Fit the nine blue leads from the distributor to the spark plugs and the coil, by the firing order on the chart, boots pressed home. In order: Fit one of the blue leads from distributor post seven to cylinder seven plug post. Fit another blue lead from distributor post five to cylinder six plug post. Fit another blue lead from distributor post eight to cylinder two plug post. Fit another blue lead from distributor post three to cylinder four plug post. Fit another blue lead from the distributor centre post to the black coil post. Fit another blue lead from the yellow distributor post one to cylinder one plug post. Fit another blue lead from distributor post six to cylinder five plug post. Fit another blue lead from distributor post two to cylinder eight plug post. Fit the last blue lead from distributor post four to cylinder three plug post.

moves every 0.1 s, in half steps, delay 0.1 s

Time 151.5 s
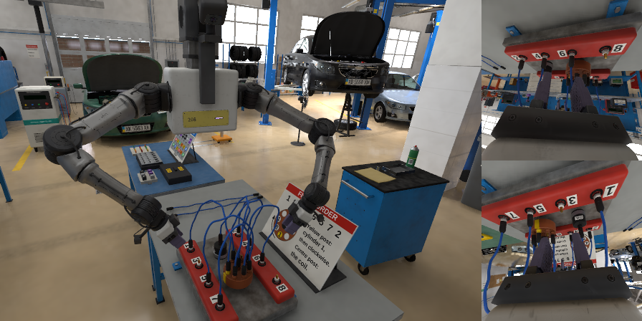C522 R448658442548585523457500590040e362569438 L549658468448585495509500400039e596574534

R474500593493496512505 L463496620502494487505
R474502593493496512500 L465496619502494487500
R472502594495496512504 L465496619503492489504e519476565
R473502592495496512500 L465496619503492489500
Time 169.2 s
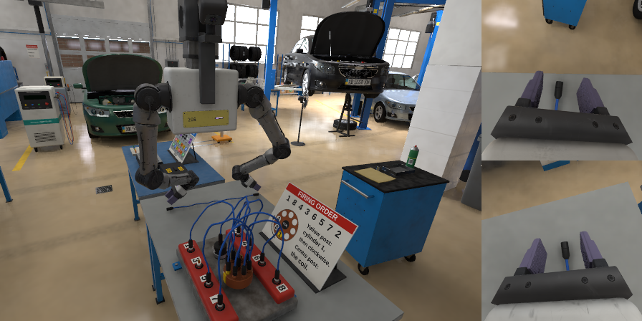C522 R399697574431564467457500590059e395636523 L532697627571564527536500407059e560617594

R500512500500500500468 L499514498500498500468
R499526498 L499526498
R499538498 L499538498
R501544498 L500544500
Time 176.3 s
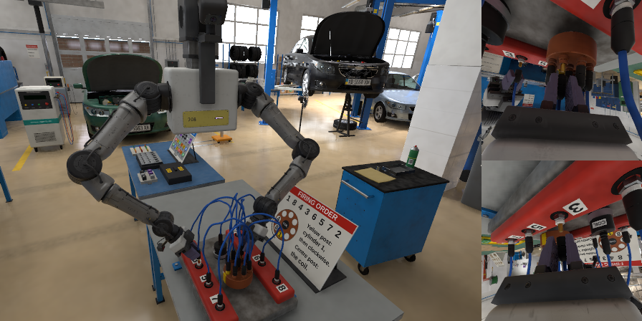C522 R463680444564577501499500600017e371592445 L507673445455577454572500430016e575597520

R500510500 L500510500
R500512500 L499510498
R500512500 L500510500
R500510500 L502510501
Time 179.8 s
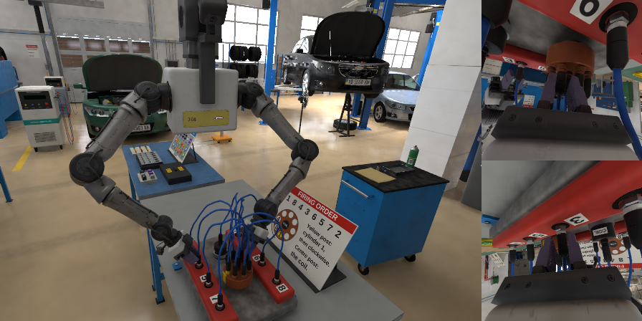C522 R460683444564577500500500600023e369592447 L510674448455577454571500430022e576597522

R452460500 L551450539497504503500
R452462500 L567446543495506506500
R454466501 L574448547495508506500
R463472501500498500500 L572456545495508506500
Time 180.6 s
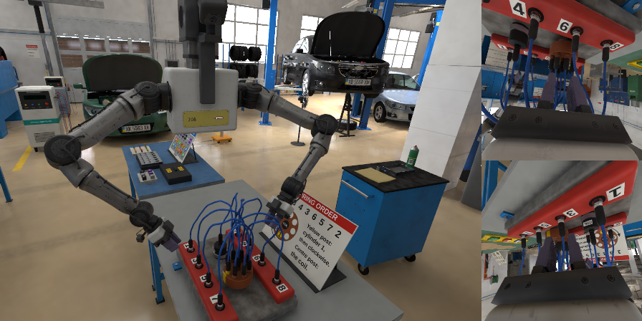C522 R443670446563578501497500600023e355579447 L534657466447572455564500423022e596572534

R443468546498484515500 L491490617509516489500
R444472556499482517520 L477498618511516486511
R448478555498484515500 L467504612511514486500
R449486559500486513508 L462510611510512484506
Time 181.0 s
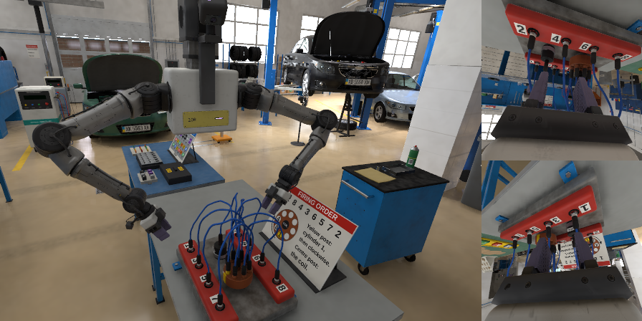C522 R429663457552585508484501599045e345568449 L531655494450580467555500416045e602570556

R450492563499488511500 L459514606510512484500
R455494557498490509504 L458514598510512484504
R460496549498492509500 L463512584509510487500
R467498543498492509503 L469512572507508489504
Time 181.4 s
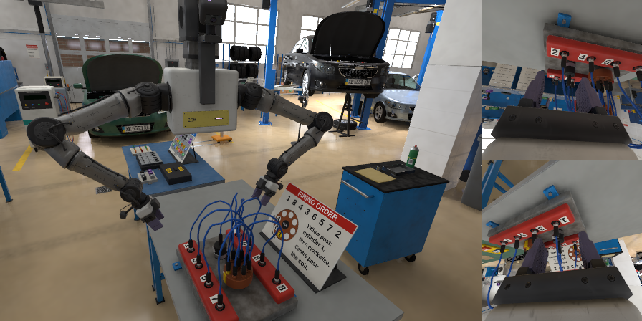C522 R421661468546588510478500597055e340566454 L524657513456586476548500412055e601574564

R474498537498494507500 L475510562505506490500
R478498530499496504500 L479508550504506493500
R484498522499496502500 L482506539503504495500
R489500514 L490504524503502495500
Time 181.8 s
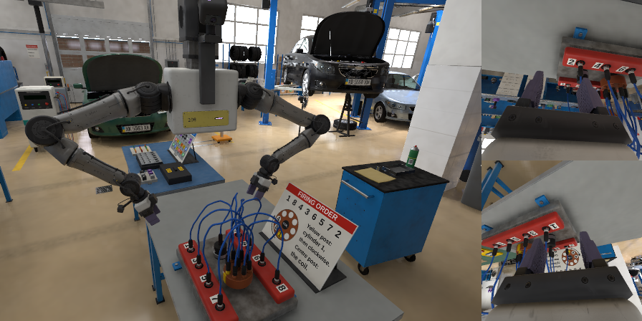C522 R415661476541590511473500596058e335565459 L519659526461590481544500410059e599578569

R495500506
R500500500500500500503
R502500499500500500503
R500500500500500500503
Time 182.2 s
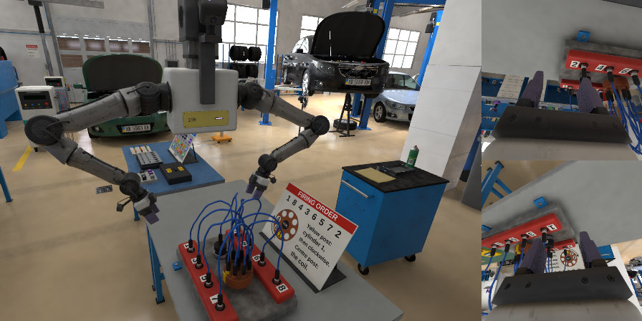C522 R414661477541591511473501596058e335565459 L518659527462591481544500410059e599579570

hold
hold
hold
hold
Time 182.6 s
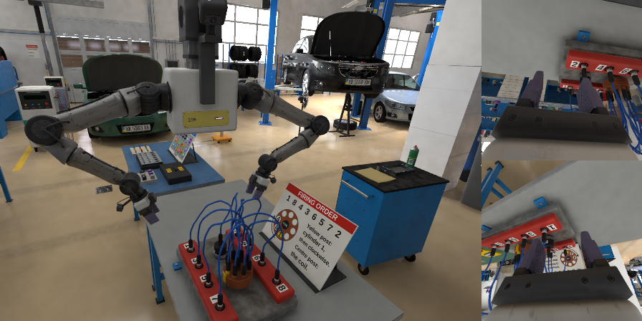C522 R414661477541591511473501596061e335565459 L518659527462591481544500410059e599579570

hold
hold
hold
hold
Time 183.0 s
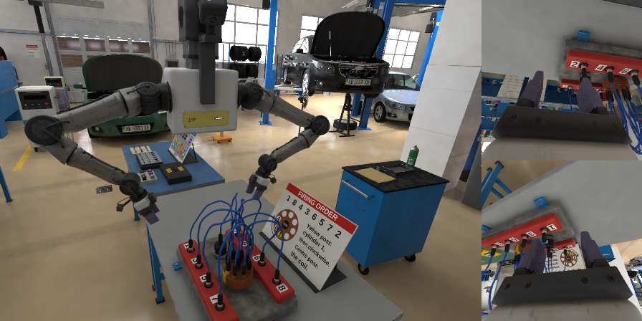C522 R414661477541591511473501596061e335565459 L518659527462591481544500410059e599579570

done
